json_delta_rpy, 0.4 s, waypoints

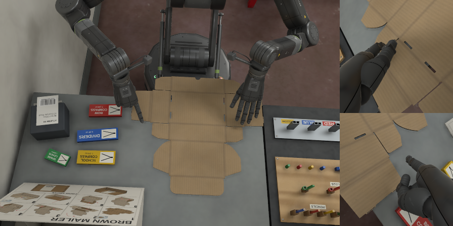R 507 -249 812, -35 -11 -93, 86 36 -36, 0, tips 26 83 88, 29 144 97, 6 40 64, -9 38 59, -21 37 54. L 467 182 794, -23 6 -97, -96 16 24, 29, tips 56 -104 74, 27 -143 96, 4 -152 103, -18 -145 97, -40 -121 88. Base. Camera 1062 -107 1920, -41 1 -91, -4 100 3

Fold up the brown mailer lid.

{"right": {"position": {"x": 26.9, "y": -23.6, "z": -1.1}, "rotation": {"roll": 4.7, "pitch": -10.3, "yaw": 13.7}, "thumb": {"thumb_x": -0.1, "thumb_y": 0.0, "thumb_z": 0.1}, "index": {"index_x": -1.4, "index_y": 2.0, "index_z": -2.6}, "middle": {"middle_x": 0.0, "middle_y": 0.0, "middle_z": -0.1}, "ring": {"ring_x": -0.1, "ring_y": 0.0, "ring_z": 0.1}, "little": {"little_x": 0.6, "little_y": -0.4, "little_z": 0.8}}, "left": {"position": {"x": -17.3, "y": -89.6, "z": -31.5}, "rotation": {"roll": -2.5, "pitch": -17.7, "yaw": 4.2}, "thumb": {"thumb_x": 0.0, "thumb_y": 0.0, "thumb_z": -0.1}, "middle": {"middle_x": 0.0, "middle_y": -0.4, "middle_z": -0.5}, "ring": {"ring_x": -0.1, "ring_y": 0.0, "ring_z": 0.0}, "little": {"little_x": -0.6, "little_y": -1.8, "little_z": -2.6}}, "base": {"forward": 0.0, "left": 0.1, "turn_left": 0.0}}
